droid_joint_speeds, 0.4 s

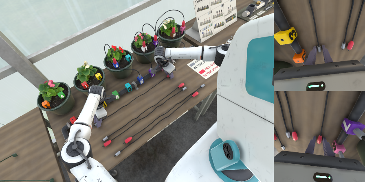R joints 80 37 -90 72 -111 94 -50, 551 -345 15, -3 -34 -94, 100 -8 0, 30. L joints 90 13 -110 55 -95 86 -51, 593 207 15, 3 34 -94, -100 8 0, 26. Torso joints 376. Base. Camera 133 165 813, 49 -28 -83, -63 -77 -12

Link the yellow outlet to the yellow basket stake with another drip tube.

[0.00, 0.00, 0.00, 0.00, 0.00, 0.00, 0.00, 1.00, 0.00, 0.00, 0.00, 0.00, 0.00, 0.00, 0.00, 1.00, 0.000, 0.000, 0.000, 0.000]
